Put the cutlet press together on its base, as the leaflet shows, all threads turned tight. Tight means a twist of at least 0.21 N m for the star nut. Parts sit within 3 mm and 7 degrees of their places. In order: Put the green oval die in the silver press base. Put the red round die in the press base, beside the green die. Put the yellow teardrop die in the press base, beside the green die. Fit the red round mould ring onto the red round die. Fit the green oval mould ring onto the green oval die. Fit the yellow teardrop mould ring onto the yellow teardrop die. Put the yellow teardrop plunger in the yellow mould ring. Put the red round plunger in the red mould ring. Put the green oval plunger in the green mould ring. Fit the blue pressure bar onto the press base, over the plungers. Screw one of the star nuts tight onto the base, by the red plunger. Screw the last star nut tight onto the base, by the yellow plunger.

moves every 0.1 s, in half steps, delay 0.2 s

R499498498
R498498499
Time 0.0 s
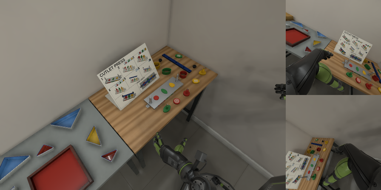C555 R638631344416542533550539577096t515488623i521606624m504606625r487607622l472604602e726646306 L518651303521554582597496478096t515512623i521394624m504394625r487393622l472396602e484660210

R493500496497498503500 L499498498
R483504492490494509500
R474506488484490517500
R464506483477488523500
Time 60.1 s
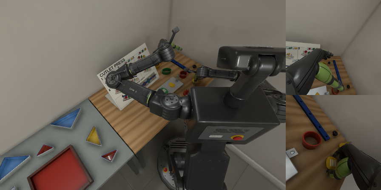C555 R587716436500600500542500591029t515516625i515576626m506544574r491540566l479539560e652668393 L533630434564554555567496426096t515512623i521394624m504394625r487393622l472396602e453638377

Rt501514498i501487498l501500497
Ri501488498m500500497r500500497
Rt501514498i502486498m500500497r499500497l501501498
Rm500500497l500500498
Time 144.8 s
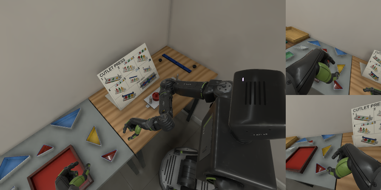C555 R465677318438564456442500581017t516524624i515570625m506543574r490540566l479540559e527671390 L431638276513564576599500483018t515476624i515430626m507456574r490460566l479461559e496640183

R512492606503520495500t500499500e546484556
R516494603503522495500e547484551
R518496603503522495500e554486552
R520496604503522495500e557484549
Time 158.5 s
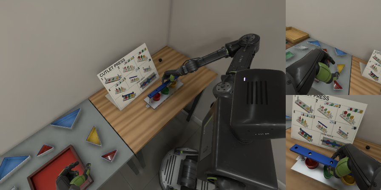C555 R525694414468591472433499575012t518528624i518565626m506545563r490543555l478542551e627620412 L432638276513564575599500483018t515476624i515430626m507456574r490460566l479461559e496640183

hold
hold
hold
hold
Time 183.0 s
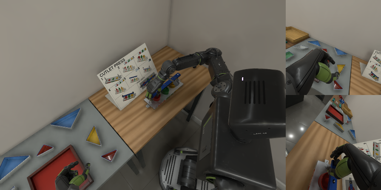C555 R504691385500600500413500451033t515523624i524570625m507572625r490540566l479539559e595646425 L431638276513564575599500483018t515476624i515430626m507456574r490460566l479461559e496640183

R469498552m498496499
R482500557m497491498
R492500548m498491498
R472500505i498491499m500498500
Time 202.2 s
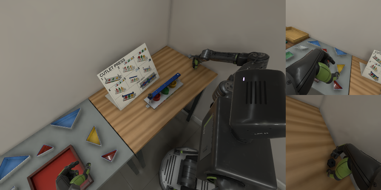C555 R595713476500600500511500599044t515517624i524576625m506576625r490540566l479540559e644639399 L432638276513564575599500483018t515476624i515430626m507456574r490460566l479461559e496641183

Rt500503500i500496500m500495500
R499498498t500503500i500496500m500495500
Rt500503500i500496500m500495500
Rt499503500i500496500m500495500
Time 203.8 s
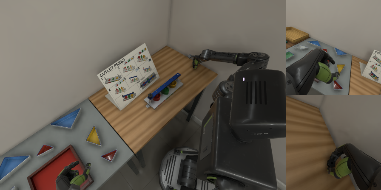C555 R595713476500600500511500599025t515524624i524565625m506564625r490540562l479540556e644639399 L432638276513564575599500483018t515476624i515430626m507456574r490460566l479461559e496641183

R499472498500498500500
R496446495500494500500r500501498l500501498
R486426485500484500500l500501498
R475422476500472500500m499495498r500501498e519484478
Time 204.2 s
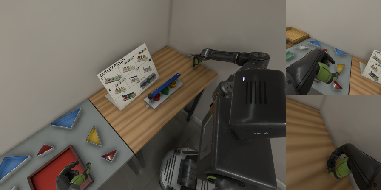C555 R595710476500600500510500599025t515524624i524564625m507564625r490540559l479540554e644639399 L432638276513565575599500483018t515476624i515430626m507456574r490460566l479461559e496641183

R471434471500466500500t500509498r499501498l500501498e518490481
R467450470502462499500t500510498i499496499m500494498e514492484
R467462470502462499500t500511498m500494498r499501499
R467468472500464500500r500502499
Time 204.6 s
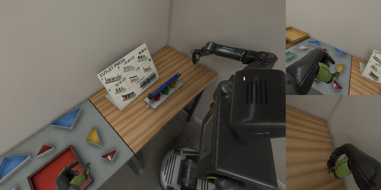C555 R589695470500600500489500599025t515524624i524564625m506564625r490541557l478541551e647635394 L432638276513564575599500483018t515476624i515430626m507456574r490460566l479461559e496640183

R469474471500464500500t501511498
R469476471500464500500
R469480471500464500500
R467482470500464500500e501502498
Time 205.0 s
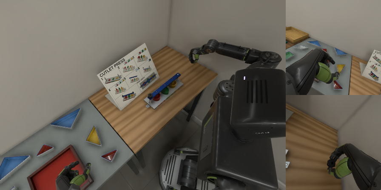C555 R582689464500600500462500592024t515525624i524564625m506564625r490543556l478542551e649633392 L432638276513564575599500483018t515476624i515430626m507456574r490460566l479461559e496640183

R467486470500464500500e500506500
R469486471500462500500e499510502
R469488471501462502500e499508502
R467492472501464502500
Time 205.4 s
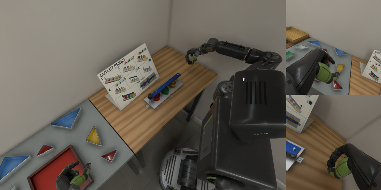C555 R576686459501600500441500581024t515525624i524564625m506564625r490543556l478542551e649633392 L432638276513565575599500483018t515476624i515430626m507456574r490460566l479461559e496641183

R467492472500464500500
R469492471500464500500
R469494469500464500500
R469496469500464500500
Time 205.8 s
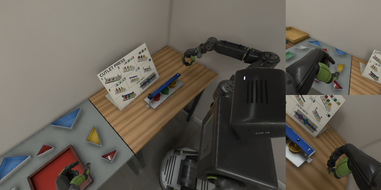C555 R568684452500600500419500558024t515525624i524564625m506564625r490543556l478542551e649634393 L432638276513564575599500483018t515476624i515430626m507456574r490460566l479461559e496640183

R467496472500462500500
R469498471500464500500
R469500471500464500500
R469500471500464500500
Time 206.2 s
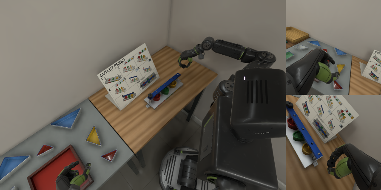C555 R561683446500600500406500533024t515525624i524564625m506564625r490543556l478542551e646636396 L432638276513564575599500483018t515476624i515430626m507456574r490460566l479461559e496640183

R469502471500464500500e481512522
R470504473500466500500e479514522
R475506478500472500500
R483506484500480500500
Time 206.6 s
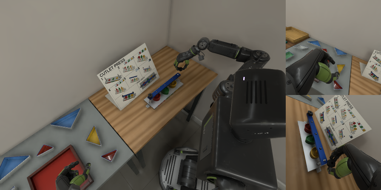C555 R554684440500600500400500506024t515525624i524564625m506564625r490543556l478542551e642637401 L432638276513565575599500483018t515476624i515430626m507456574r490460566l479461559e496640183

hold
R499500496501498502500
hold
hold
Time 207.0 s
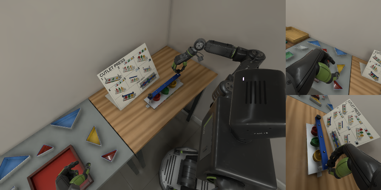C555 R551686437500600500400500494024t515525624i524564625m506564625r490543556l478542551e639639404 L432638276513564575599500483018t515476624i515430626m507456574r490460566l479461559e496640183

R499500498
R499504498t500510498m500493497
R499512498
R501516498
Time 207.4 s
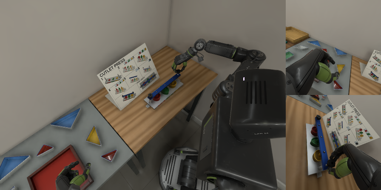C555 R550686437499600500400499494024t515525624i524564625m506564625r490543556l478542551e640639403 L432638276513564575599500483018t515476624i515430626m507456574r490460566l479461559e496640183

R501512498
R502508499
R500506500
R499502498500504500500
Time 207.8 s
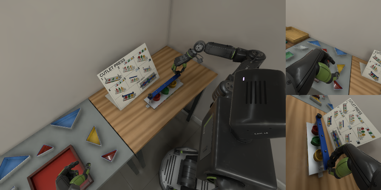C555 R550689437499600500400499494024t515524624i524564625m506563625r490543556l478542551e640639403 L432638276513564575599500483018t515476624i515430626m507456574r490460566l479461559e496640183

R499500498500530500500
R501502498498560499500e518460481
R501500498498572501500
R501500496498574501500
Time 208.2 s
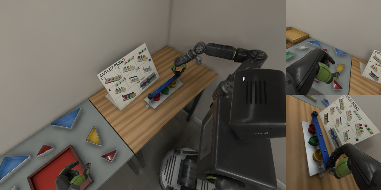C555 R550690437500600500400500510024t514524624i524564625m506563625r490543556l478542551e641638403 L432638276513564575599500483018t515476624i515430626m507456574r490460566l479461559e496640183

R501500496498572501500e505486495
R501502496498574501500
R501502496498580499500
R501502496498584499500t504510498m499492497e468514534
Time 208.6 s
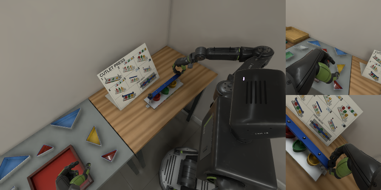C555 R551690437500600500420500560024t512525624i524564625m506564625r490543556l478542551e643630400 L432638276513565575599500483018t515476624i515430626m507456574r490460566l479461559e496640183

R499500496500566500500
R499500496501530502500
R499500496500508500500
hold
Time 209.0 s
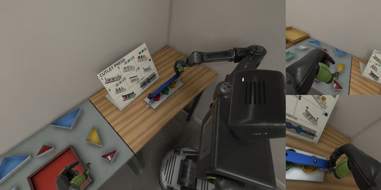C555 R550690437499600501460499592024t513525624i524564625m505564625r490543556l478542551e638632405 L432638276513564575599500483018t515476624i515430626m507456574r490460566l479461559e496641184

hold
R498500499t504509498
R489500505498496499500t502504499i500498499m500496499
R476498513499492498500t500501500i500501500m500501500
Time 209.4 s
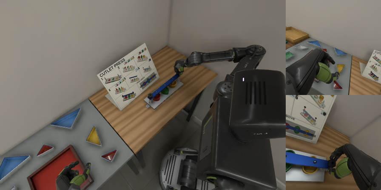C555 R551690437499600501461499592024t513525624i524564625m505564625r490543556l478542551e637632406 L432638276513564575599500483018t515476624i515430626m507456574r490460566l479461559e496641184

R466498513500490500500t500499500i500504501m500504501
R466498505500490500500t501502500i500506501m500506501
R491500467500490500500m500504500
R519500435500490500500
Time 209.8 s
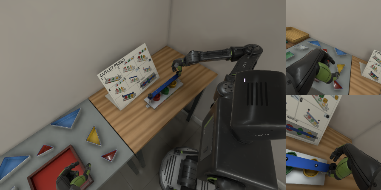C555 R547689438500600500457500590033t512516625i524565625m505564625r490543556l478542551e634633408 L432638276513564575599500483018t515476624i515430626m507456574r490460566l479461559e496641183

R533498460500490500500t501503500i500502500m500502500r500499502l500499501
R533498506500490500500i500502500m500502500r500497503l501497503e531498471
R539500529500492500500r500497503e533500468 Le500494500
R550500532500494500500m499494498r500498503l501499502e537496461
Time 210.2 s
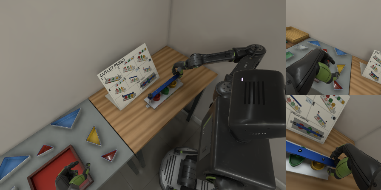C555 R547689431500600500450500586034t513521624i523569625m506573626r490543556l478541551e637632405 L431638276513564575599500483018t515476624i515430626m507456574r490460566l479461559e496641184

R554500523500494500500m499489498r500500502l500500501e535492459
R546502518499492498500m499490498
R501502535499492498500i498488499m500497500r500501501l500500501
R455500549500492500500i499488498m500501500r500501501
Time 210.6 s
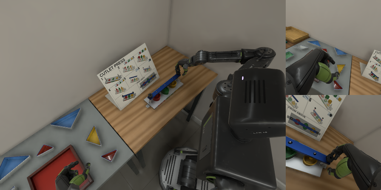C555 R557689437500600500444500583037t514523624i525580626m506570625r490540560l478539554e645631398 L431638276513564575599500483018t515476624i515430626m507456574r490460566l479461559e496640183

R451498526500490500500t501500500i500497500m501503501r500500502l501500502
R473498491502490499500i500501500
R480498472502490499500i500503501r500499503
R473498468501490502500t506502500i500502500r500500502l500500502
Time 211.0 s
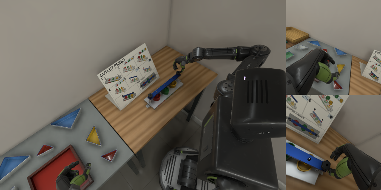C555 R551690443500600500438501578033t511521624i524568625m506570625r490541562l479539556e640630403 L432638276513565575599500483018t515476624i515430626m507456574r490460566l479461559e496640183

R464496475499492502500t510504500r500500502e484510517
R466496480501492502500t512508500
R497498459500490500500t509512499
R534498441500490500500t504509499
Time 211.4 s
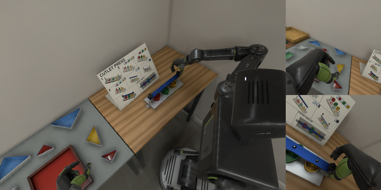C555 R547690438500600500433500574041t510514625i524570625m506570626r490540564l479539557e638631405 L432638276513564575599500483018t515476624i515430626m507456574r490460566l479461559e496640183

R542498470500492500500t498501500r500500501l500500501
R529498515500492500500t496498500
R528500540500492500500e516498483
R538500548500492500500t498498500m498495498
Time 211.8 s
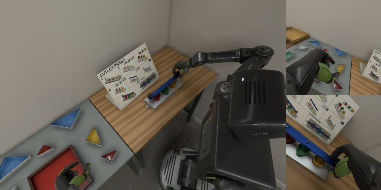C555 R550690430500600500427500568032t518525624i524571625m508574626r490540565l479539558e643630400 L431638276513564575599500483018t515476624i515430626m507456574r490460566l479461559e496641183

R545500537500494500500m498491497
R541500528502494499500m499492497
R494502533499492498500i498491499m500498500
R445500536499490498500i499489499m500501501
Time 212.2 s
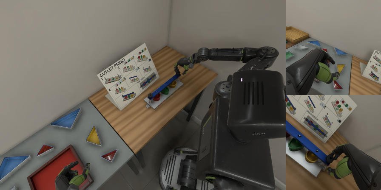C555 R556690438499600500423499564037t515523624i525579626m506570625r490540565l478539559e646629396 L431638276513564575599500483018t515476624i515430626m507456574r490460566l479461559e496641184

R448498514500490500500i500496499
R477498484500492500500i501500500r500500501l500500501
R487498466500492500500i500502500m500501500
R481498462501490502500t505503500
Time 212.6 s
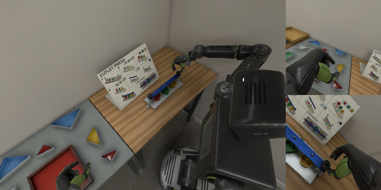C555 R550690443500600499419501558034t512521624i524568625m506570625r490540565l478539559e640629402 L432638277513565575599500483018t515476624i515430626m507456574r490460566l479461559e496641184

R472498466501490502500t509504500
R472498472500490500500t510509500e487510514
R508498461500492500500t508512499l501500500e518504483
R547498452501492502500t504509499e551492445
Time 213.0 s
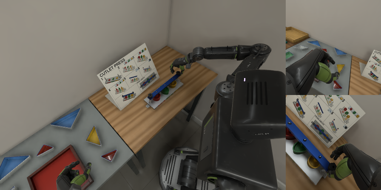C555 R546690436500600500415500552040t514516625i524570625m506571625r490540566l478539560e639629403 L432638276513564575599500483018t515476624i515430626m507456574r490460566l479461559e495641184

R547500481501492502500t499501500
R524498520500490500500t497497500
R517498547500490500500
R522500556500492500500m499494498
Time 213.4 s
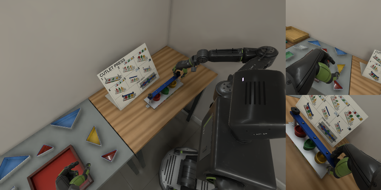C555 R552690430500600500411500546032t518526624i524571625m507575626r490540566l479539560e645628397 L431638276513564575599500483018t515476624i515430626m507456574r490460566l479461559e496641183

R532500549500494500500m498490498
R531500539501494498500m499492499
R485500529501492498500i498491499m500498500
R438498517500490500500i499490499m500501500
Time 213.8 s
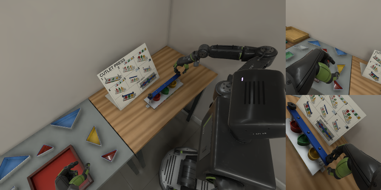C555 R556690440499600500408500540036t516523624i525578626m506570625r490540566l479539560e645629397 L431638276513564575599500483018t515476624i515430626m507456574r490460566l479461559e496641183

R445498496500490500500i500497500m500502500
R482498478502492499500i500501500m500502500
R496498464500492500500e507506494
R492498456500490500500t504503501i500502500
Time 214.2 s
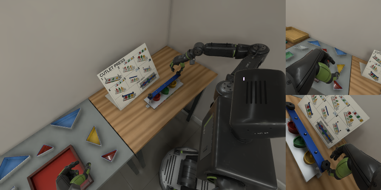C555 R548690442500600500406500533034t513521624i523569625m506570625r490540566l479539560e639629404 L432638277513565575599500483018t515476624i515430626m507456574r490460566l479461559e496641183

R481496460501490502500t508504501
R476498467501492502500t509509500
R500498477500492500500t508512499
R527498486500490500500t503511499
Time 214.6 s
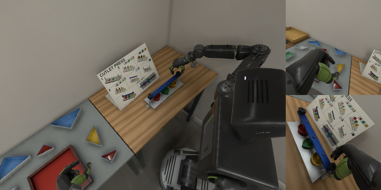C555 R547690436500600500404500527041t511515625i523571625m506571625r490540566l479539560e640630403 L432638276513565575599500483018t515476624i515430626m507456574r490460566l479461559e496640183

R529498492t499502500
Rt497498500
Rt497496500
hold
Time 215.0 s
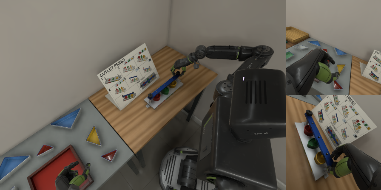C555 R550690432500600500402500521029t518526624i523571625m506571625r490540566l479539560e642630400 L431638276513564575599500483018t515476624i515430626m507456574r490460566l479461559e496640183

hold
hold
R501500502
R502500501
hold
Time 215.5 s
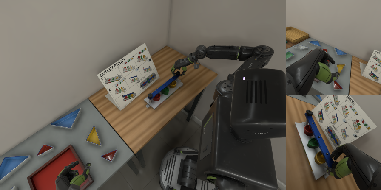C555 R550690432500600500402500521033t515523624i523571625m506571625r490540566l479539560e642630400 L432638276513564575599500483018t515476624i515430626m507456574r490460566l479461559e496640183

hold
hold
R519498486
R534498478
